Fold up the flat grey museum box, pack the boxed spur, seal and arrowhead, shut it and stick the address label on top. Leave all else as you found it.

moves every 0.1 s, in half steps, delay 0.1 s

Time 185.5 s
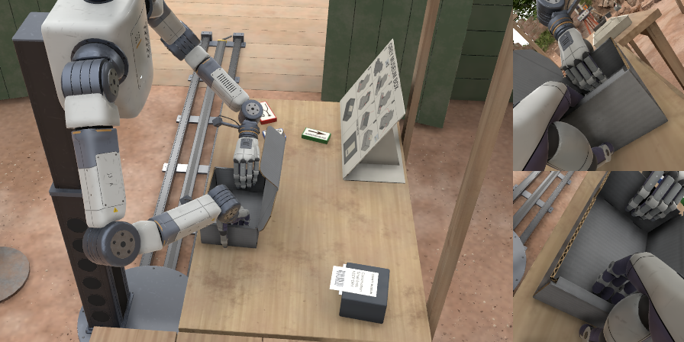C541 R479826557498599487522513597040t515519624i521575624m504574625r488575622l472577609e422753484 L487824610497590456509544589012t516468623i521441624m504440624r488438620l473428609e440752697

L503496505t500493498i500505499e500496504
L503492505t500495499i500504499m500499500l500500501
Rm500501500 L503488505t500496499
Ri502515501 Lt501497499i500503499
Lm500499500
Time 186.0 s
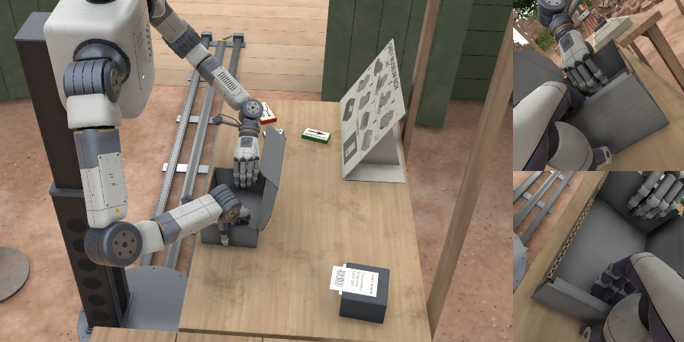C541 R479826557498599488521513597039t515519624i522573626m503574626r488575622l472577609e422753484 L487823610496590456509544589015t515469624i521440625m504439625r488437621l473428609e440751699

Lt500499500
Ri501516501
Rm501500500 Li499502500
Lt501496499i499504499m500501500
Lt502487496i499509497m500503499r500501500
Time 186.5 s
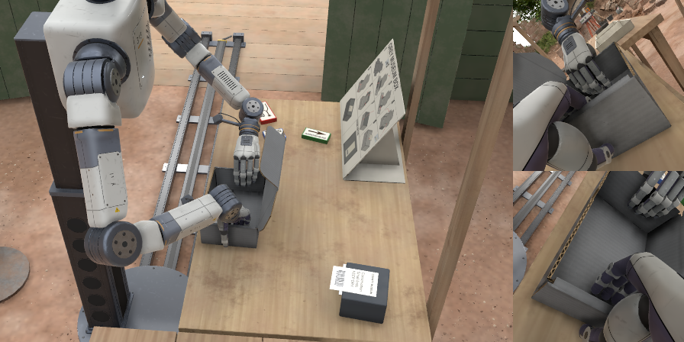C541 R479826557498599487521513597040t515519624i521573626m504575626r488575622l472577609e422753484 L486822610496589454509546589016t515469624i521440625m504438625r488437621l473428610e440751699

L503500503t503477491i499515494m500506498r500503499l500501499
Lt503474490i499516494m500506498
Ri501517501 L503500503t503475490m501506498r500503499l500502500
Lt503475490l500502500
Ri502517500 Lm500503499
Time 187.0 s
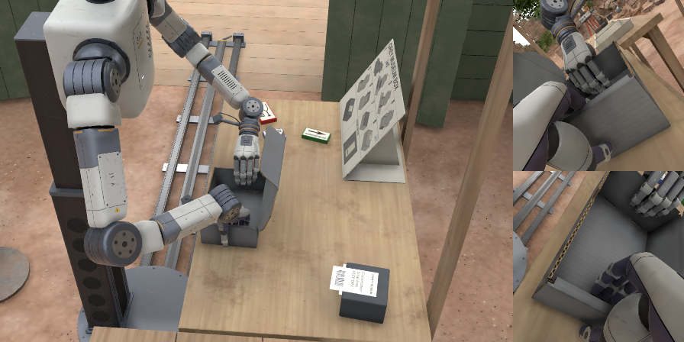C541 R479826557498599487521513597040t515519624i521574626m504575626r488575622l472577609e422753484 L486822610496590456509545589007t515466623i520445623m504443623r488440620l473429609e440751699

Ri502517500 Lr500501500
hold
hold
Rm499500500
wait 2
Ri502516502 L503504503
Rm500500501 L503508503
L503514503
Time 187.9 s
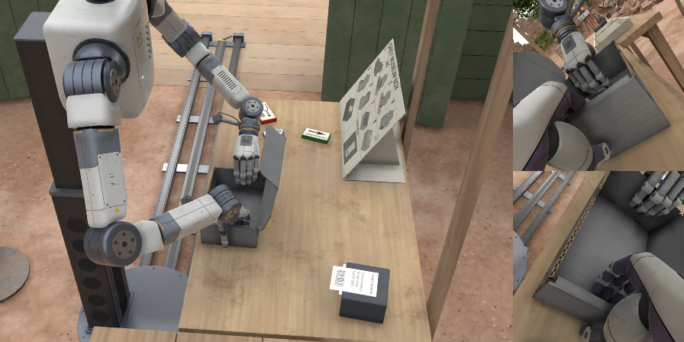C541 R479826557498599487521513597040t515519624i521575624m504574625r488575622l472577609e422753484 L486822610497590456509544589007t515466623i520444623m504443623r488441620l473431609e440751699

L503518503
Ri502516502 L503522503
L503528503
Ri502515502 L503530503
L503532503
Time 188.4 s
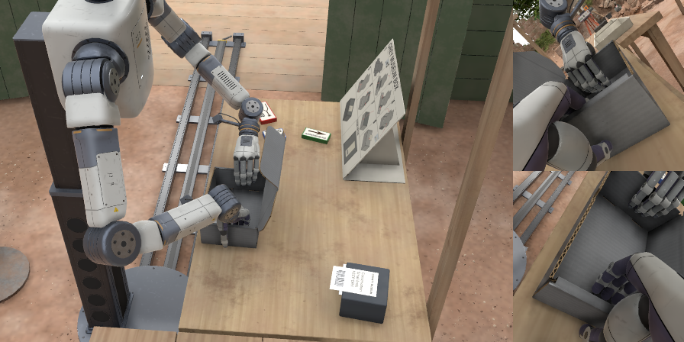C541 R479826557498599487521513597040t515519624i521574625m504574626r488575622l472577609e422753484 L487822611497590456509544589006t516465623i520444623m504443623r488441621l473430609e440751698

hold
hold
hold
hold
hold
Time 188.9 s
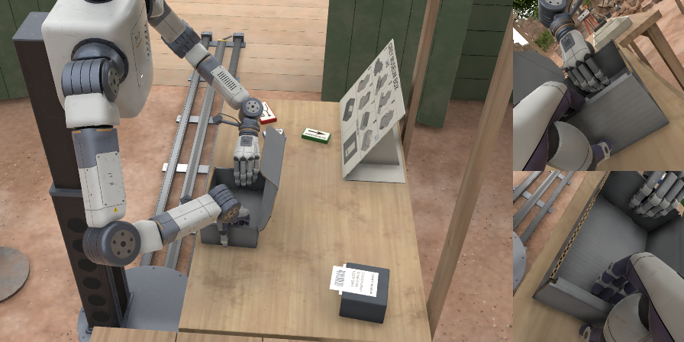C541 R479826557498599487522513597040t515519624i521574625m504574626r488575622l472577609e422753484 L487823611497590456509544589006t516464622i520443624m504443623r488440621l473430609e440751698

L503530501
Ri503516501 L503532501t502483494i500511497m501502499
L503534501t501487496i500509498m500501500
Lt501490497i500507498m501500500r500500501l500501500
L501536502t500492498i500507498m500499500
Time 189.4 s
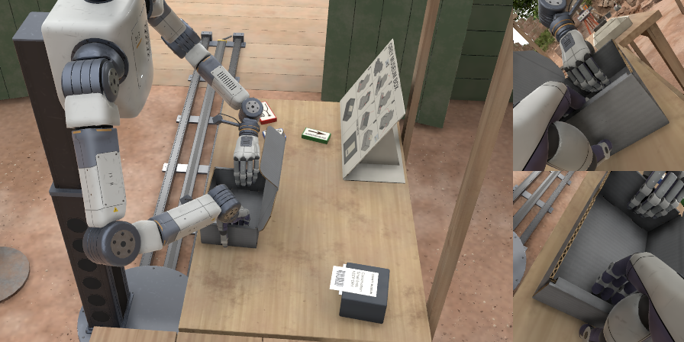C541 R479826557498599487522513597040t515519624i521574625m504574626r488575622l472577609e422753484 L487823611497590456509544589007t516464622i520442624m504443624r488440621l473430609e440751698

L501538502t500494499i500506499
L501538502t500496499m500499500r500501500l499500500
Rm500500499 Lt500496500i500507499
L501538502t500497500
L501538502i500508498r500501500
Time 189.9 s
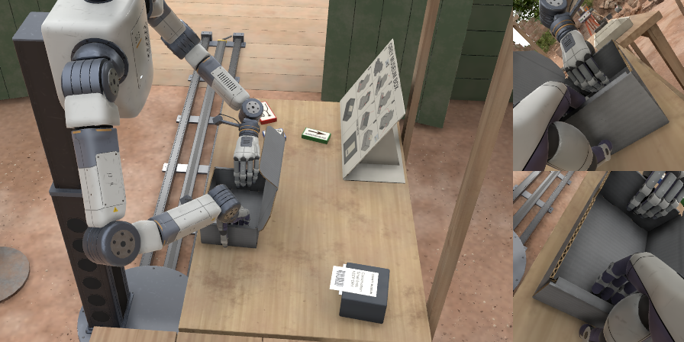C541 R479826557498599487522513597040t515519624i521574625m504574625r488575622l472577609e422753484 L487823610497589455509545589011t516466622i521438626m504441624r488441622l472429609e440752697

hold
Rm500500501 Lt500496499
Lm500499501r500501500
hold
Lt500496500
R492526488491496504500t500505500i501499501m500494500r500494499l500496500
R492510482491490504500i500496501 Lr500501500
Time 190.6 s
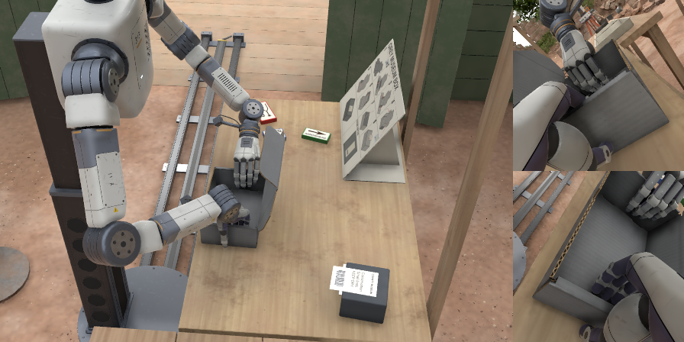C541 R479826557498599487521513597040t515519624i521575625m504574626r488575622l472577609e422753484 L487823610497589455509545589013t516467623i521439625m504440625r488442622l472428609e440752697

R492492482491490504500t500505500i500495500m500494500r500494500l500496500
R496476486t500504500i500493500m500494500r500495500l500496500
R504468494504498500500t500504500i500492499m500494500r500495500l500495500
R509474496519498498500t500504500i500493500m500494500r500495500l500495500
R510484493531498495500t500504500i500493500m500494500r500495500l500495500
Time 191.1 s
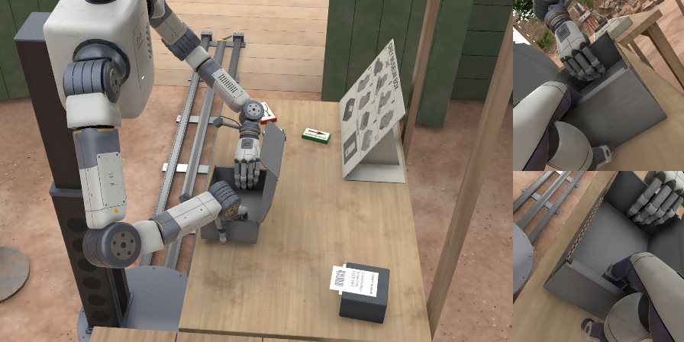C541 R478820554498599489516511598023t515527624i521567626m504563626r488565622l472569609e422749480 L487825611497589455509545589010t516467623i521443624m504440625r488443622l472428609e440753697

R509488491537500494500t500504500i500494500m500494500r500495500l500494500
R509492491531500495500t500504500i500493500m500494500r500495500l500494500 Li500502500r500501499
R508496494518500496500t500504500i500493499m500499499r500495500l500497500 Ll501501500
Rt500505500i500494500r500495500l501500500
Rt500505500i500494500r500495500l500501500
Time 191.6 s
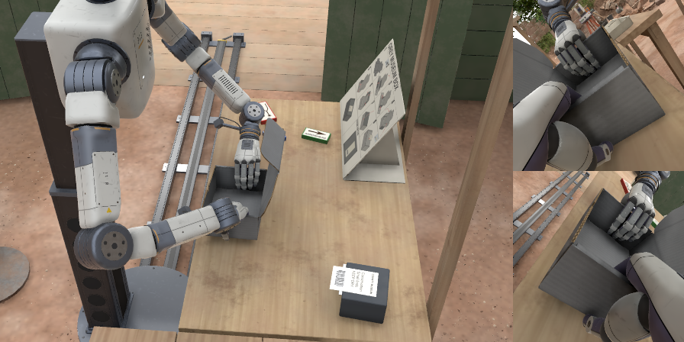C541 R479818554502600508515492599010t515533625i521557625m504559625r487558622l472565610e419746476 L487826610497589454509546589010t516466623i521443625m504440625r488442621l472428609e440753696

Rt500501500i500495500r500500499
Rt500502499i500497499r500498499l500499500
Rt500506498i500497498m500499500
Rt501511496i500495497m500497499r500498499
hold
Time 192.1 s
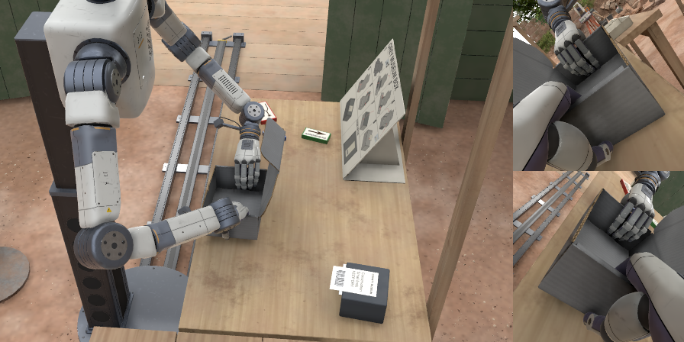C541 R479818554502600508515492599008t515534624i521555626m504559625r487557622l473566610e419746476 L487826610497589455509545589009t516466623i521443625m504440625r488442621l472428609e440753696

Rr501498499
Rt500509498 Lr500500501l500501500
hold
Rr500498499l500498499
R503502497503504501500i499494498 L497516503i500503499r500502499
L497506503t501496499
L497494503i499504499m500501500r500502499
Rl500500501 L497488503
